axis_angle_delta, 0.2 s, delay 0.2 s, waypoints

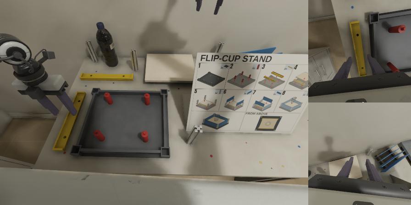R 683 -153 1122, 53 -21 -82, -38 -93 0, 50. L 392 367 866, -10 -1 -99, 3 -100 0, 62. Base. Head 3 56. Camera 141 4 1330, 56 3 -83, 5 -100 0

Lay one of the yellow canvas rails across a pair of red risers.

right position: 0.0 0.0 0.0; rotation: -0.47 -0.76 -0.46 0.2
left position: 0.1 0.1 -5.0; rotation: -0.87 -0.48 -0.12 0.1
base: -0.1 0.0 0.0
head: 0.0 -0.1
